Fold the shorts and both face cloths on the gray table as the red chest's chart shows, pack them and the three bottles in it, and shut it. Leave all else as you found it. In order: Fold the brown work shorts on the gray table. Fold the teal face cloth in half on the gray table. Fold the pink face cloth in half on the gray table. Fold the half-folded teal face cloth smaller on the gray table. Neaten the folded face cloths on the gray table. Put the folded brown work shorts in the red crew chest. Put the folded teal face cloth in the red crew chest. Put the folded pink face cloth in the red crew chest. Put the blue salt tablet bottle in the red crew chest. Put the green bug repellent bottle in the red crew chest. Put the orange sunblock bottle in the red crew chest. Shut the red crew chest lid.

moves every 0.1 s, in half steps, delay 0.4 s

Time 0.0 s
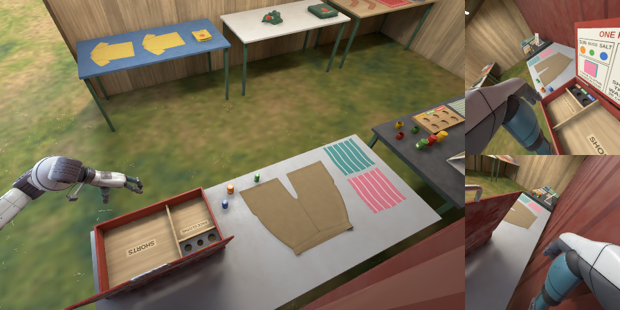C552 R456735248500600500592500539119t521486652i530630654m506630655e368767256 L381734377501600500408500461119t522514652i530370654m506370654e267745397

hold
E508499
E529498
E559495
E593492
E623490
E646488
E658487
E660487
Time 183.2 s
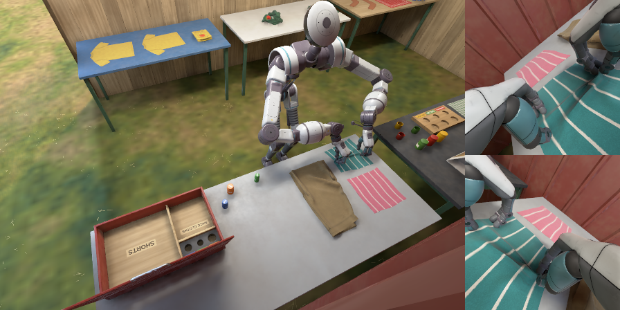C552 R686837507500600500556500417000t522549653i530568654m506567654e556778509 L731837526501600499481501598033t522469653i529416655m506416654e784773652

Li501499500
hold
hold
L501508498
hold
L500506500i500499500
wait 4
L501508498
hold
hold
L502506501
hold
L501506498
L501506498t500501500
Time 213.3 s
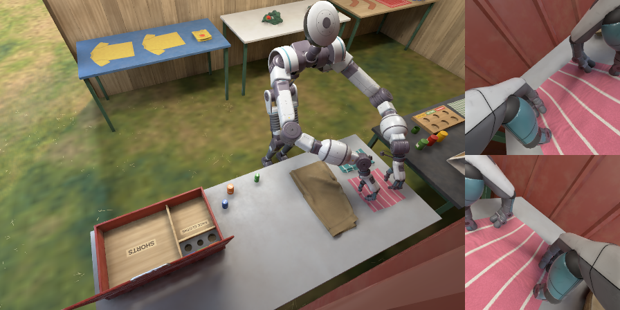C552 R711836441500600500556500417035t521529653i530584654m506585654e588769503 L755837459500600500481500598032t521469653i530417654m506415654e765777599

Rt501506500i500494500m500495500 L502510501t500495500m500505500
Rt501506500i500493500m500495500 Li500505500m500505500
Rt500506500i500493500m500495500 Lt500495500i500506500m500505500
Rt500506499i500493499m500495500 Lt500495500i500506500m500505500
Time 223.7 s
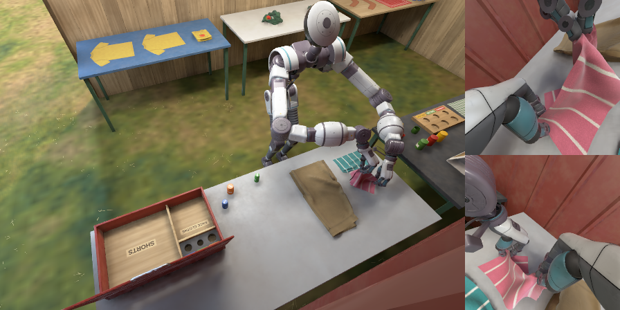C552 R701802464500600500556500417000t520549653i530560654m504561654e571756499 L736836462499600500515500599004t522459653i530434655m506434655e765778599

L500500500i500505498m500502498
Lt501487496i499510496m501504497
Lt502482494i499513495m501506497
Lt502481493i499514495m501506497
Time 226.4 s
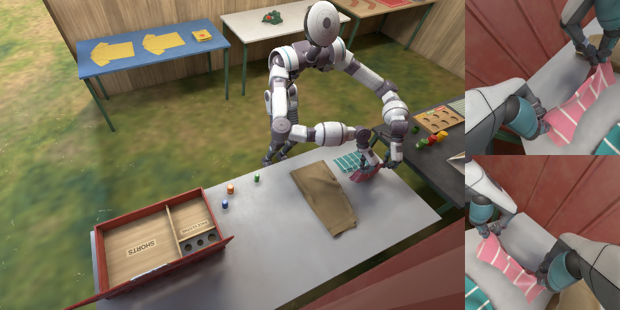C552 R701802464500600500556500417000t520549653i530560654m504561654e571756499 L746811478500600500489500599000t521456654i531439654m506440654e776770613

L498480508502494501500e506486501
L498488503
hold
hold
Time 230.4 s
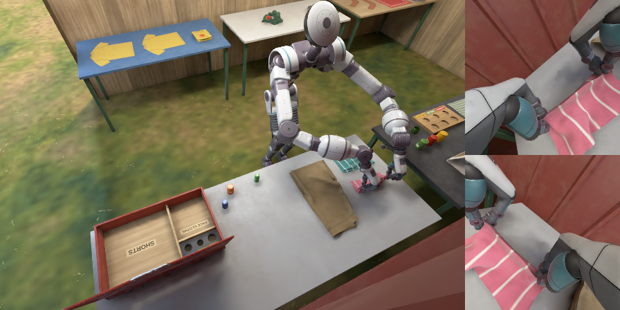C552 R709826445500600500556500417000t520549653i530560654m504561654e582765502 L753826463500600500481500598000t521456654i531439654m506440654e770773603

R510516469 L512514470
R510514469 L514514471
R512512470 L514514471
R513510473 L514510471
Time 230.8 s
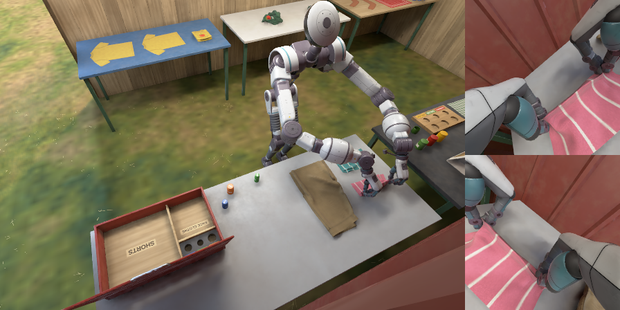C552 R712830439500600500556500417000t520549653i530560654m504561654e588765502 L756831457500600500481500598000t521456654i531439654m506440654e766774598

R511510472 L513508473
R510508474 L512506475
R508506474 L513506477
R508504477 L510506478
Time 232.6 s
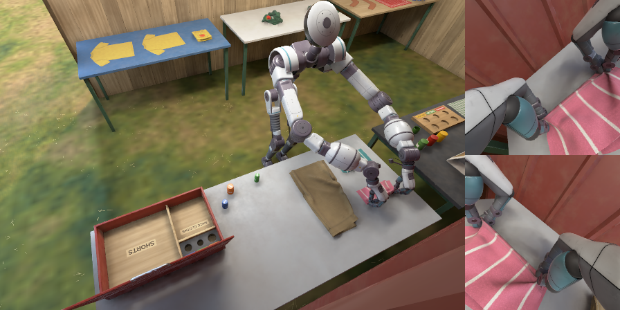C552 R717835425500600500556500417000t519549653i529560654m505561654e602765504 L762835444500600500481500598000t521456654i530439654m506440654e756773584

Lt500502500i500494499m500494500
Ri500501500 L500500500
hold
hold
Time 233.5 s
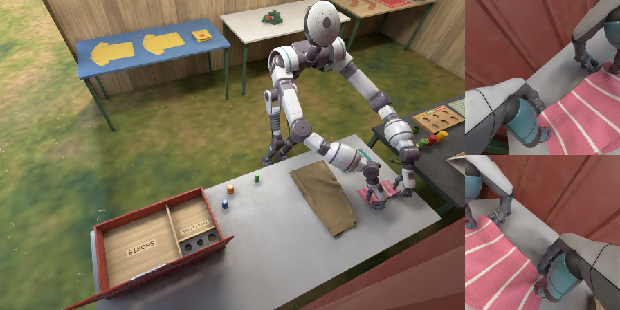C552 R717835425500600500556500417031t522532653i530583655m506583654e603765504 L763835444500600500481500598031t522467653i530416654m506417654e756773584

R513480473 L515480474
R510470478 L512472479
R506466485 L508466486
R501466489 L504468493
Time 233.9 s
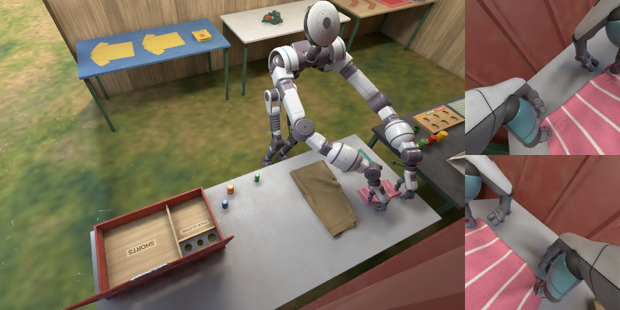C552 R719835420500600500556500417031t522532653i530583655m506583654e610763506 L765834439500600500481500598031t522467653i530416654m506417654e752771578

R500472496 L502470497e508480498
R498470499 L502470501e512482502
R495464502500498500500 L504464505500502500500e517484507
R489458508500494500500 L505460512500506500500
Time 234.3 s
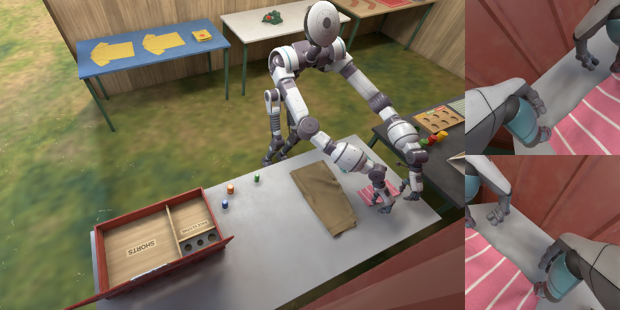C552 R720829416500600500556500417031t522532653i530583655m506583654e613760506 L767830436500600500481500598031t522467653i530416654m506417654e750768575

R483456513500486500500 L504456521500512500500
R481458521500480500500 L499456530500518500500
R477462528502478501500e444488485 L497460537502520501500
R475466536502476501500t500499500i500501500m500501500e440490484 L494466543502522501500t500501500m500499500
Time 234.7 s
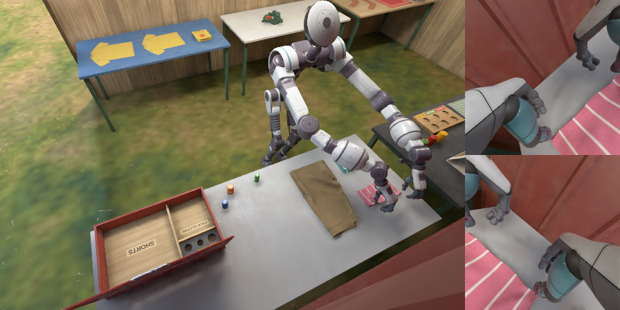C552 R720822416500600500557500418031t522532653i530583655m506583654e609757504 L768822436501600500482500598031t522467653i530416654m506417654e754764576

R474468543502474501500e436494487 L493470549502522501500
R472472546503472499500e437498490 L491474552501524503500
R472476551503472499500 L489476556501524503500
R471478552502472501500m500501500 L487478559501524503500i500499500
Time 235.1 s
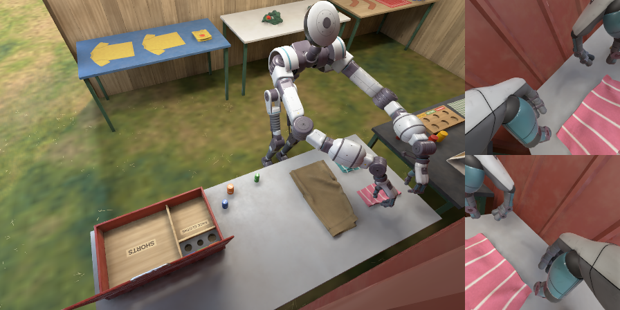C552 R716814421500600499567499426031t522532653i530583655m506583654e598755500 L768814442501600500494500600031t522467653i530416654m506417654e761763583

R470484557502472501500 L486484561502526501500
R470486557503470499500 L485484563502526501500
R469488558503470499500 L483486562502526501500e530498549
R468488560503470499500t500499500i500501500 L482488565501528503500t500501500m500499500e529498551
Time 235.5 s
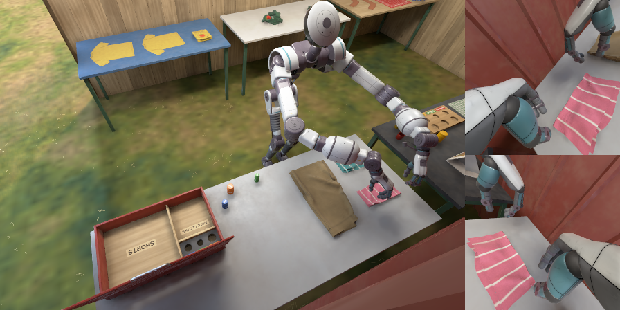C552 R711809429500600499579499438032t522532653i530584655m506584654e588755499 L766809451501600499508501600032t522468653i530416654m506416654e766763591

R470488561502468501500 L483490566501528503500
R470490561503468502500 L483490566501528503500
R472494562503468502500e460498502 L482494565503528502500
R470496561503470502500m500501500 L482494565503528502500t500501500i500499500
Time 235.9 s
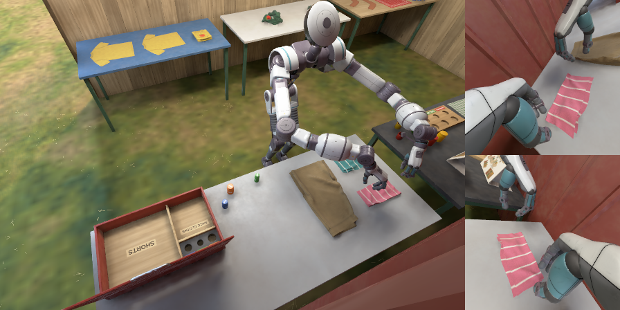C552 R704805442500600498591499458033t522532653i530584655m506585654e574756499 L762805466502600499528500596032t522468653i530416654m506416654e774764604

R470496561502470501500 L482494564502528501500
R471496564503468499500 L482496565502528501500
R472496562503468499500 L482498565503526502500
R471496559502470501500t500499500i500501500 L482498564503526502500m500499500e514494540
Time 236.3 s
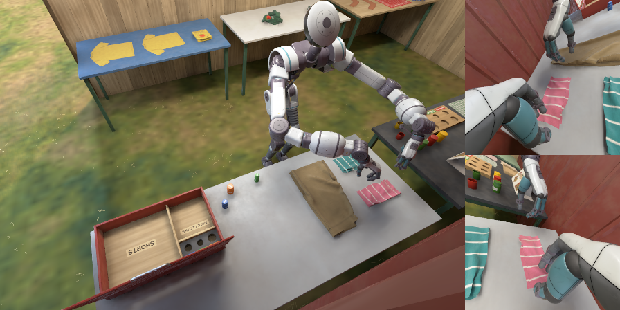C552 R698803455500600499598500479034t522531653i530585655m506585654e565756499 L759803479501600499546500589033t521469653i530415654m506415654e779764614

R472500558503470502500 L482500561501526503500e515494538
R475500557503470502500 L483498559501526503500
R475502557502472501500e479502504 L483500559502526501500
R475498552502474501500e479498504 L484498557502524501500
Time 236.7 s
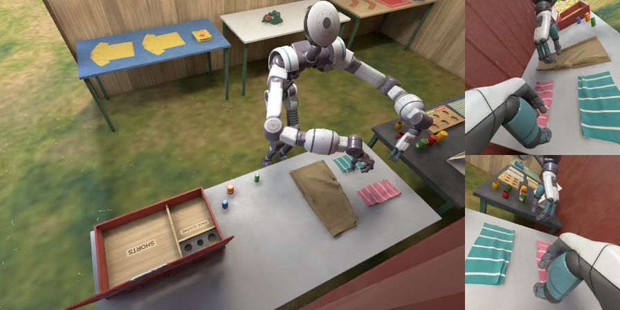C552 R692802466501600499600499498034t522531653i530585655m506586654e559757500 L756802491501600499560500580035t521470653i530415654m506415654e781765620

R475498552502474501500e481500505 L484500557502524501500
R477502553502474501500e485506506 L484502553502522501500
R480500548502474501500e486504504 L486500549502522501500
R479502546503476502500e489504503 L485502547503520502500
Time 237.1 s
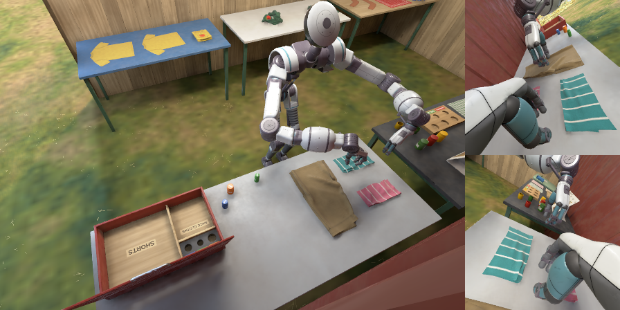C552 R687802477500600499598500518035t521530653i530586655m506586654e554758502 L752801503501600499574500567035t521470653i530415654m506414654e784764628

R481502542502478501500e489504503 L486502545503520502500
R487500532502484501500e492502502 L490500534502514501500
R493502517502492501500 L495500518
hold
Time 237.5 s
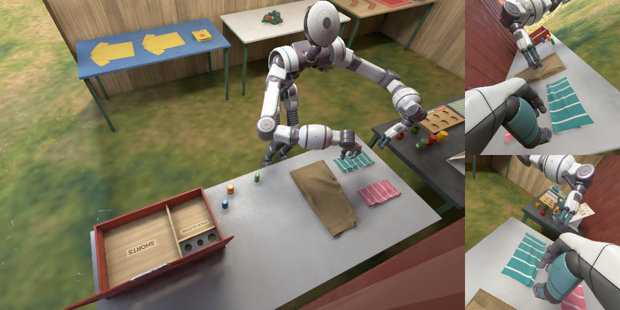C552 R682801488500600499594500535035t521530653i530586655m506586654e550759503 L749801514501600499583500555035t521470653i530415654m506414654e786763635

L501500498
hold
R500500500
hold
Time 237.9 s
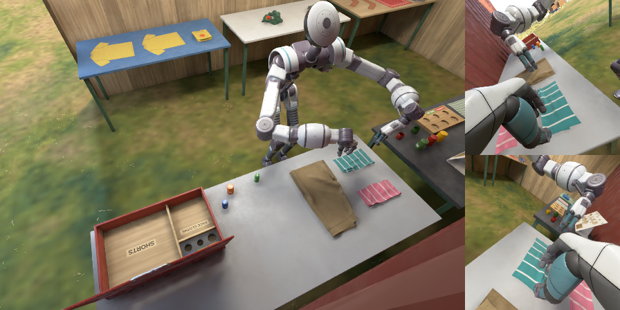C552 R679802494500600499589500546035t521530653i530586655m506586654e549759503 L747801521501600500589500546035t521470653i530415654m506414654e787763639

L499498502
hold
hold
hold
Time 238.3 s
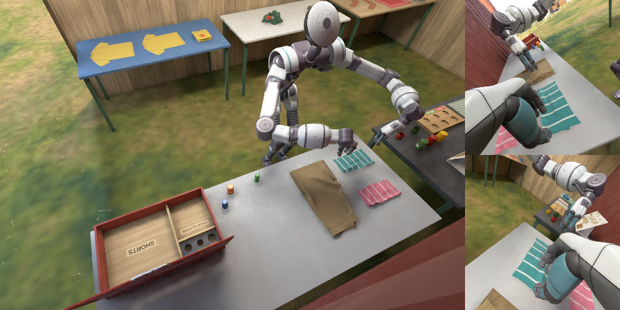C552 R679802494500600500589500546035t521530653i530586655m506586654e549759503 L747801521500600500589500547035t521470653i530415654m506414654e787763639

R503506506500498500500m500501500 L495506502500504500500t500501500i500499500
R507512513 L485512506500506500500
R512520520500496500500 L477520508500508500500
R514524524 L474524509500508500500
R518530529501496498500 L471532511500508500500
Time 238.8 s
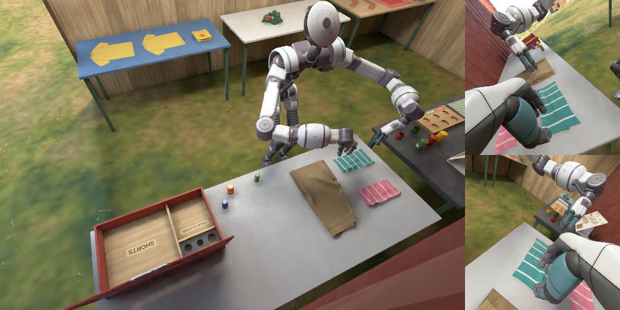C552 R679802494500600500589500546035t521530653i530586655m506586654e549759503 L747801521500600500588500547035t521470653i530415654m506414654e787762639

R517534530501496498500t500499500 L468536512500508500500m500499500
R517540530500496500500 L467542514500508500500
R517542530500496500500 L468544512499508502500
R518546529500496500500 L468550512499508502500
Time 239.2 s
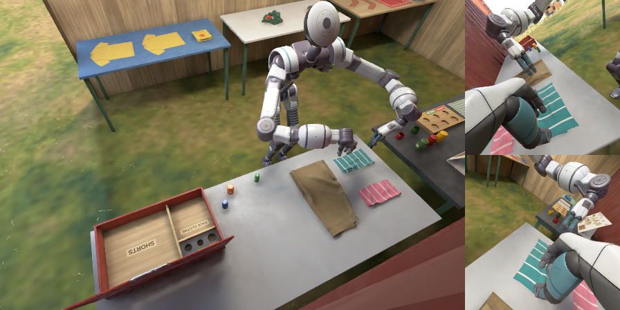C552 R681805498500600499588501548036t521530653i530586655m506587654e550761503 L743805522500600500591500542036t521470653i530414654m506414654e786764639

R517552528500494500500i500501499e515520506 L472550509500508500500t500501500i500499500
R514554524 L476554510500508500500
R512552520501496498500i500501500 L480552507500508500500
R509554517500496500500 L482556508500508500500
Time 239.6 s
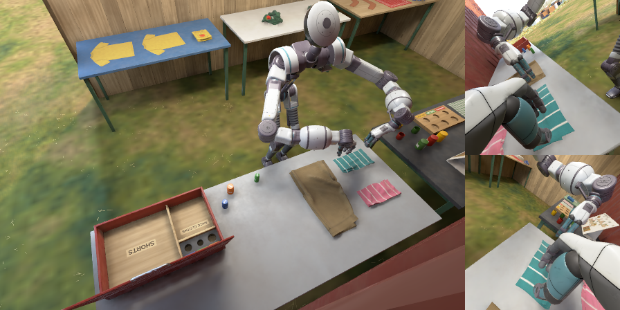C552 R685813504500600500587500550037t521530653i530586655m506587654e553766504 L736813525500600500593500537037t521470653i530414654m506413654e785768639

R507550513500496500500 L486550504500508500500e494514499
R505544507 L494544503
R502542505500498500500 L496540503500504500500
R502532501 L496534503
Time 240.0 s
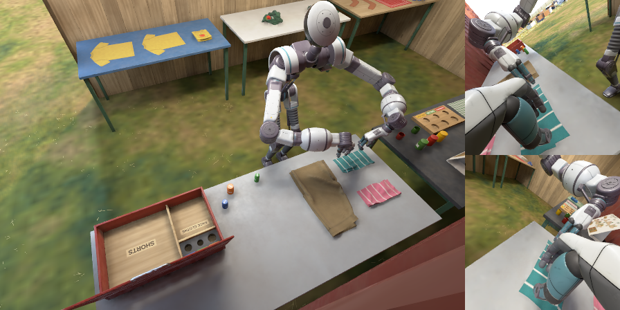C552 R688823509500600500585500553037t521529653i530587654m506587654e556771506 L731824527500600500595500532038t521471653i530413654m506413654e783773640

R500524500 L497524501
R500514500 L500512500
R499506502
hold
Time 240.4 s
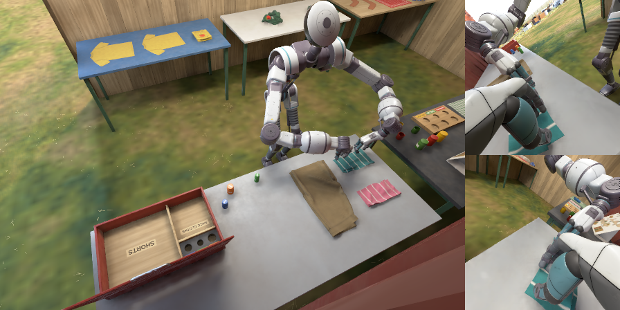C552 R689833511500600500584500555037t521529653i530587655m506587654e558775508 L729833528500600500596500528038t521471653i530413654m506413654e781776639

L500500500
hold
R500502500 L500502500
R500504500 L500504500
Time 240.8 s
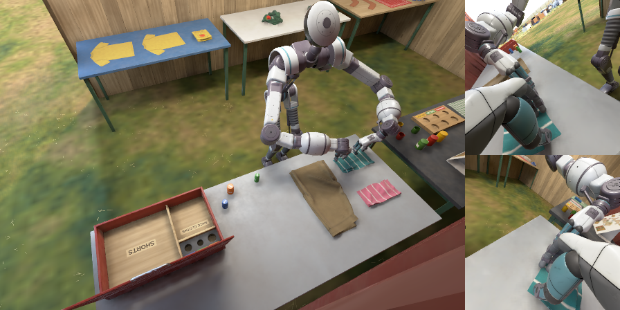C552 R689836511500600500584500555037t521529653i530587655m506587654e558777508 L729836528500600500596500527038t521471653i530413654m506413654e781777639

R500506500 L500506500
R500506500m500501501 L500508500
Rt500499500
hold
Li500500501m500499501
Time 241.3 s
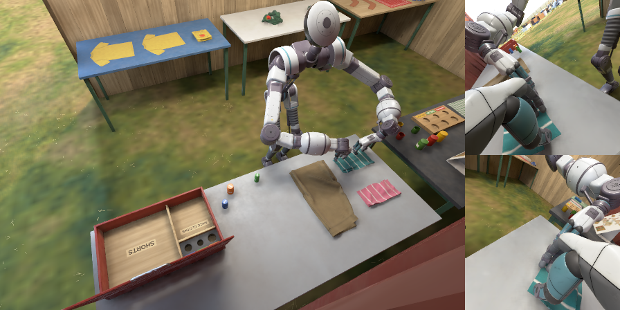C552 R689837511500600500584500555037t521529653i530587655m506586654e558777508 L729837528500600500596500527038t521471653i530413654m506413654e781777639

Rt500499501m499502501
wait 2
Rt500502500i500499500m500499501 L500508500500500500500t500498500i500503500m500501500
R503506499t500505500i500495500m501496500 L500506500499500502500t500495500i500506500m500505500
R504506500t500506500m501495500 L498506499498500503500i500506500
R504506500t500506500i500495500m500495500 L497506498t500495500i500506500m500505500
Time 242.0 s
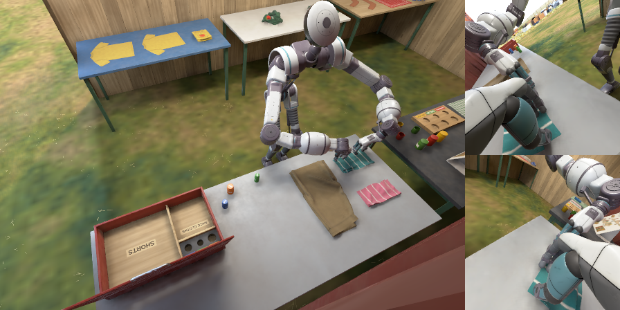C552 R689837511500600500584500555037t521529654i530587655m505586654e558777509 L729837528500600499596500527038t521472653i530414655m506413654e780777639

R504506500t500505500i500495500m500495500 Lt500496500i500507499m500505500
R506506501t501506500i500495500m500495500 L495506497t500496500i500507499m500505500
R506506501t501506500i500495500m500495500 L495506497t501496500i500506500m500505500
R506506501t500506500i500495500m500495500 L493506496t501495500i500504500m500505500
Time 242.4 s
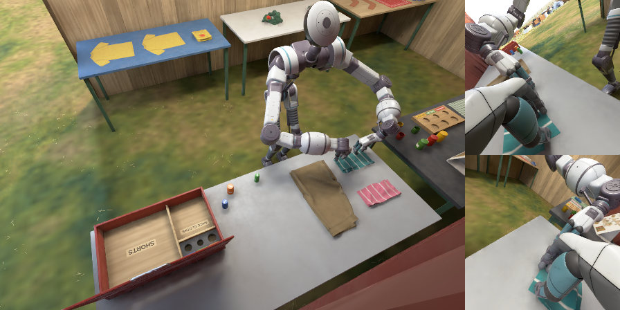C552 R689837511500600500584500555028t521534654i530582655m506582654e558777508 L728837528498600498596502527029t521468653i530419655m506418654e780778640

R504506500t500506499i500495500m500495500 L495506497501500503500t500495500i500504500m500505500
R504506500t500506499i500495500m500495500 L495506497t500495500i500506500m500505500
R504506500t500506500i500494500m500495500 L495506497t500495500m500505500
R503506502t500504500i500494500m500495500 L492506498t500494500i500505500m500505500
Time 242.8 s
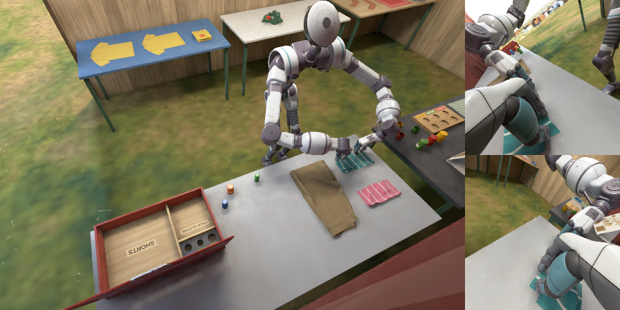C552 R691837512500600500584500555016t521540654i530576655m506576654e560777508 L727837527499600498596502527019t521464653i530426655m506424655e780778639

R504506500t500504500i500494500m500496500 Lt500494500i500506500m500505500
R504506500t500505500i500494500m500495500 L495506497t500494500i500506500m500505500
R504506500t500505500i500494499m500495500 L495506497t501494500i500506499m500505500
Ri500494499m500495500 Lt501494500m500506500
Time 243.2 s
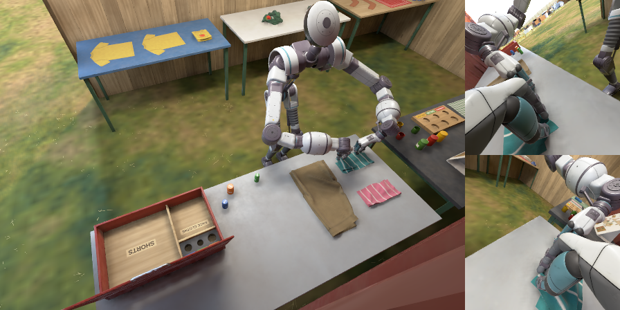C552 R692837512500600500584500555003t521546653i530569655m506570654e560778508 L726837527498600499596502527008t521459653i530432655m506430655e780778638

Rt500501499m500495500 Lt501493499
Rt500508498m500499499 Lt501492499
Rt501515496i499491497m500497498 Lt501493498i500504499m500502499
Rt502522493i499488495m500496497 Lt501488496i499509497m500504498
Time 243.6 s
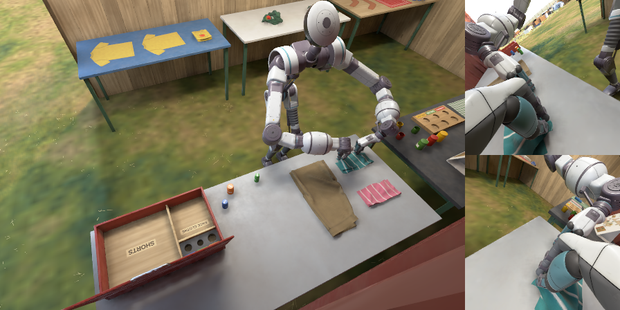C552 R692836512500600500584500555000t521547654i530566656m506566655e561778508 L725837526498600499596502527000t521455654i530437655m506436655e780779638

Rt502522493i499486495 Lt502483494i499512495m500506497
Lt502482494i499512495m501506497
Lt503482494
Rm501496498
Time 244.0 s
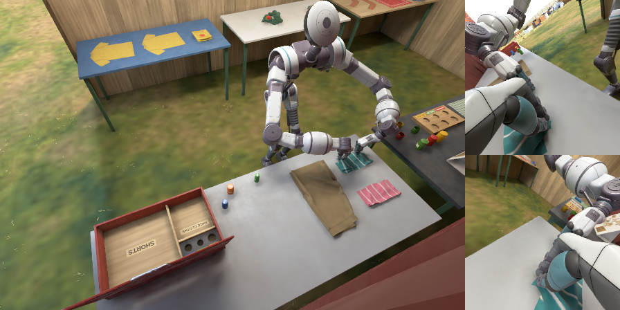C552 R692836512500600500584500555000t521547654i530564655m506563654e561778508 L725837526498600499596502527000t521450654i530438655m506439655e780779638

hold
L503504499
R501498498 L503496499
R502488497 L502486497
R504476493t502521492 L504474493
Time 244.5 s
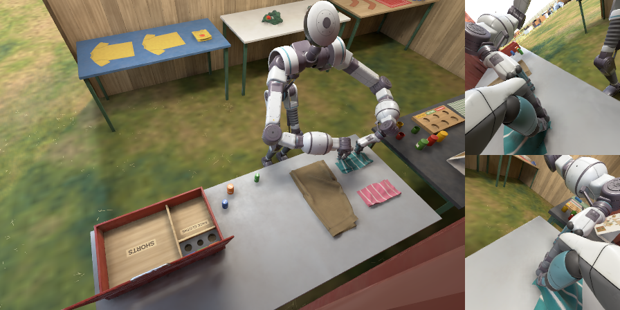C552 R692836512500600500584500555000t521548654i529565656m506563653e561778508 L725837526498600499596503527000t519450653i530440654m507441654e780779638

R503466490 L504466489m500504498
R505462487 L505462487
R507460483 L505460482
R508460477t502521493 L509460475
R511460472 L511460472t502499500i500496501m499494501
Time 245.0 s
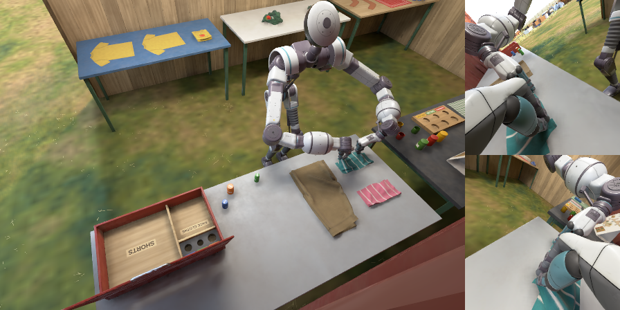C552 R693834512500600500584500555000t521548654i529565656m506563654e561777508 L726834526498600499596503527000t520451653i530440654m507441654e780778638

R514462467 L514460467i500495501
R516462463 L514462462i500496501
R516466459e520476488 L517466457i500496500m500498500
R518470455e523476488 L518470453t502498499
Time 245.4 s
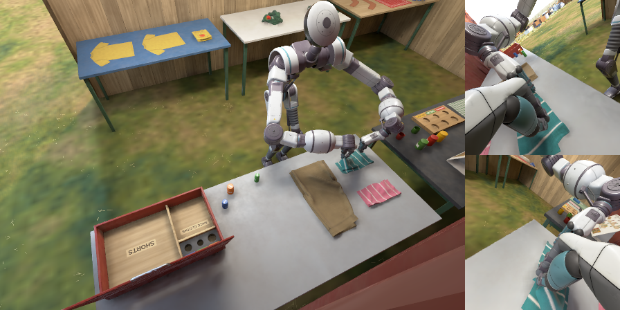C552 R694825508500600500584500555000t521548654i529564655m506563653e564773505 L727825521497600499596503527000t520451653i530440654m506441654e780775633

R519474451e526480490 L519474451
R519480451e529486493 L520480449
R521482447e531486494 L521482447t502496499i500498500m500501500
R520488449e532488495 L520488449
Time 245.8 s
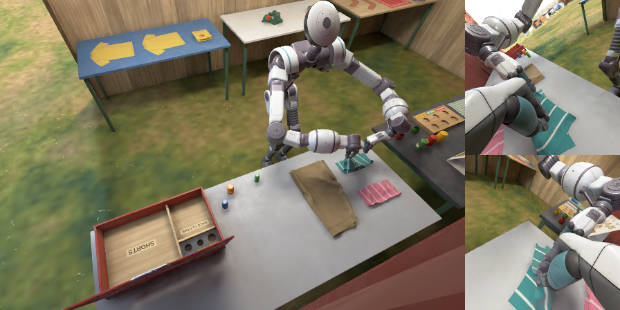C552 R697817500500600500584500555000t521549654i529565655m506563654e568768503 L730817513497600499596503527000t519452654i530439654m506436654e779773625

R520496452e532492495 L520494452i501497500
R519498451e532490495 L520498452i501497500
R518502455 L519502454i501497500
R517504457 L516504456t501497499i500497500
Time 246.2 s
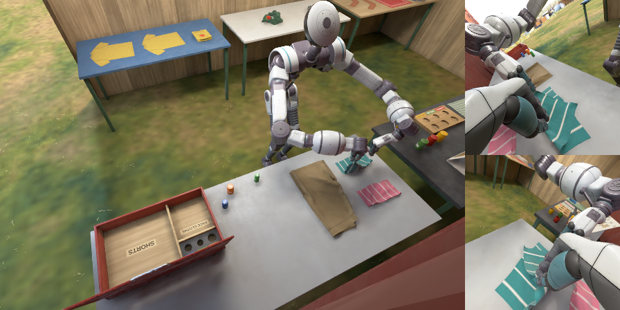C552 R701813490500600500584500555000t521549654i529565655m506563654e575765502 L734813503497600499596503527000t519452653i530439654m506436654e776772615

R516508463 L514506462i500496500e486490464
R512508466 L514508467i500496500e487490470
R511508472 L511508472i501496500
R507508479 L507508479i501497500
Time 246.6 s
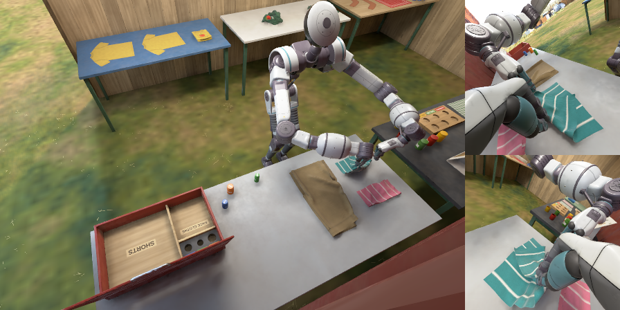C552 R705813480500600500584500555000t521549654i529565655m506563654e582764501 L739813493497600499596503527000t519452653i530439654m506436654e772771606

R500504496 L503504495i501497500
R496498511 L496500511i500496500
R491496525 L491498525i500496500
R488498530 L488498530i500496500
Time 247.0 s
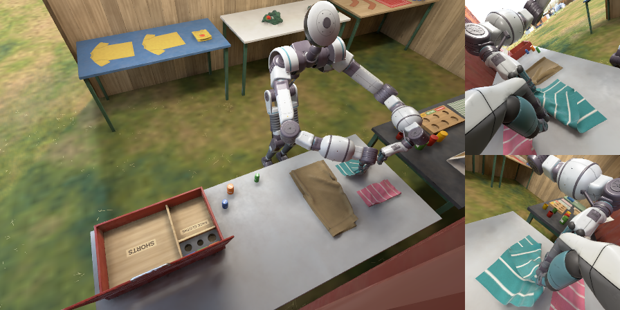C552 R708815473500600500584500555000t521549654i529565655m506563654e587764501 L741814487497600499596503527000t519452653i530439654m506436654e770769600

R485502535 L489500533i501496500
R486506538e468506500 L485504535i501496500
R485508540e468506500 L486508538i501496500
R484508541e469508503 L485510540i500496500
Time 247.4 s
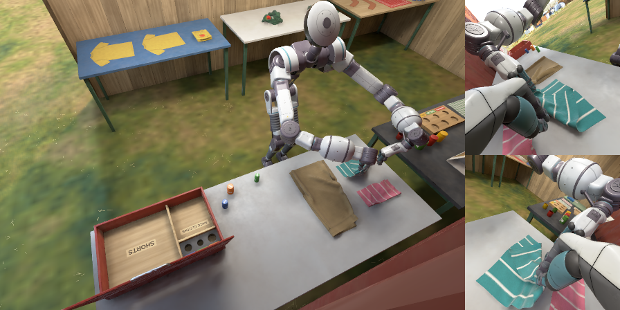C552 R707814476500600500584500555000t521549654i529565655m506563654e584764502 L740814489498600499596503527000t519452653i530439654m506436654e771770604

R483512546e469514506 L484514541i500496500
R482516545e468514507 L483518543i500496500
R482524545e470516508 L484522541i501496500
R483524543e473516508 L485524540i501496500
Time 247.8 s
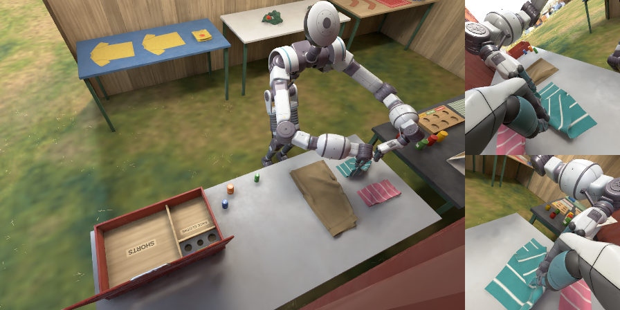C552 R704815482500600500584500555000t521549654i529565655m506563654e579765502 L738815495498600499596502527000t519452653i531439654m506436654e774772609

R485530540e474518509 L484530537i501496500
R486532538e477518508 L487534536i500496500
R487532536 L490532531i500496500
R487534532 L489536528i500496500
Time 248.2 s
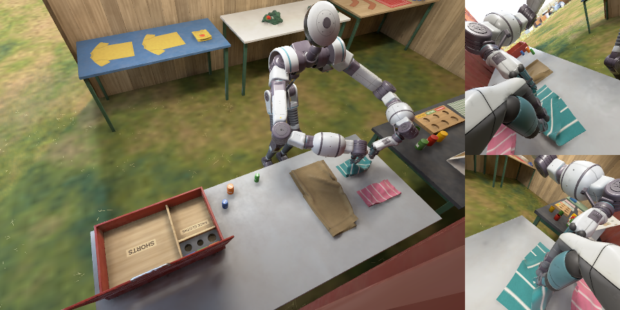C552 R701818492500600500584500555000t521549654i529565655m506563654e573768503 L734818504498600498596502527000t519452653i530439654m506436654e776774617

R490534526 L492534523i501496500
R492534523 L491534520t501498499i501496500e502506517
R493534517 L494532515i501496500
R495530513 L496530511i500496500
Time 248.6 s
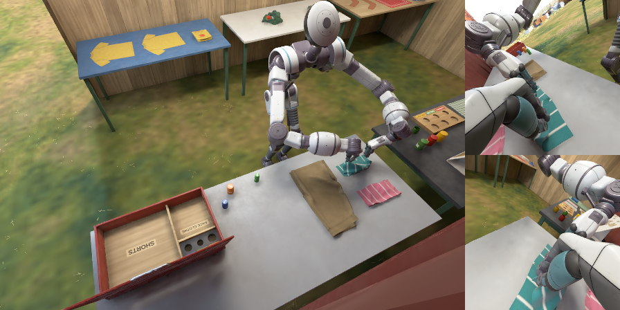C552 R697826500500600500584500555000t521549654i529565655m506563654e567773505 L731826512498600499596503527000t519452653i530439654m506436654e778777626

R494528510 L497528510t501497499i500497500
R498522508 L497522505t501496499i500497500
R499514502 L499512502i501497500
Li501496500
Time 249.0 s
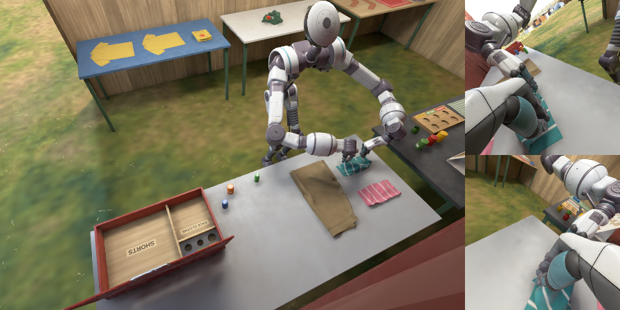C552 R695832504500600500584500555000t521549654i529565655m506563654e565776507 L730832515498600499596503527000t519452653i531439654m506436654e778779629

Li501496500
Lt501497499i500496500
Li500496500
Li500496500
